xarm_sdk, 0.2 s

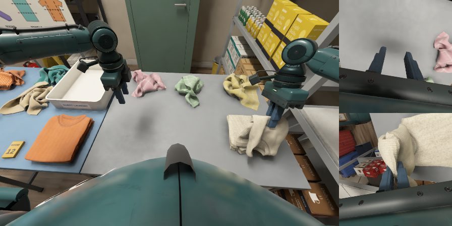R 378 -309 985, -41 0 -91, 91 1 -41, 9. L 467 194 991, 0 0 -100, 100 -1 0, 40. Base. Head 3 51. Camera 105 4 1351, 63 3 -78, 5 -100 0
right.set_servo_cartesian([377.8, -309.1, 985.2, -155.8, -0.2, 90.6])
right.set_gripper_position(70)
left.set_servo_cartesian([467.5, 194.2, 990.6, -179.9, -0.1, 89.6])
left.set_gripper_position(307)
base.move(0.0, 0.0, 0.0)
head.move(3.0, 51.1)

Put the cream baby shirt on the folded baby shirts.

right.set_servo_cartesian([393.1, -308.3, 977.1, -154.3, -0.1, 90.6])
right.set_gripper_position(37)
left.set_servo_cartesian([467.8, 193.9, 990.5, -179.9, -0.1, 89.6])
base.move(-0.1, 0.1, 0.0)
